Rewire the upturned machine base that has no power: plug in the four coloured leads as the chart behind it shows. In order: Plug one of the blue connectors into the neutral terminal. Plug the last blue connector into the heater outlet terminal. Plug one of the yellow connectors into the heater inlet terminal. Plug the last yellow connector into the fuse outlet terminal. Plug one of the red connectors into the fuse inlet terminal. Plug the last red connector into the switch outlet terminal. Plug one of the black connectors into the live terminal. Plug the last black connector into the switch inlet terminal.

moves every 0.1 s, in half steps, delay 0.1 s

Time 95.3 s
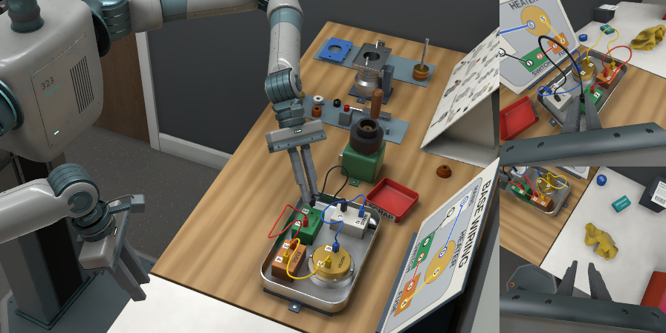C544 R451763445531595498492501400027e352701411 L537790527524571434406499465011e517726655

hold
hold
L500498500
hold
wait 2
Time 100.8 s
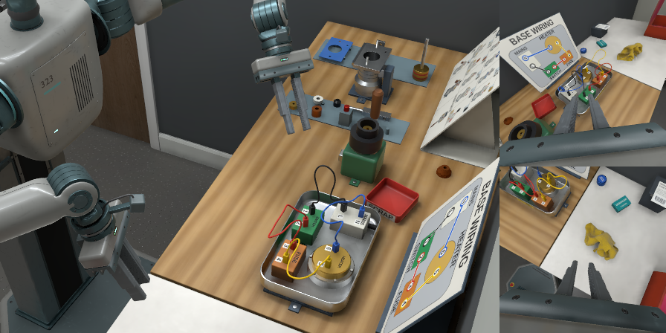C544 R451763445531595498492501400027e352700411 L529756549524570433406500466027e506711678

done
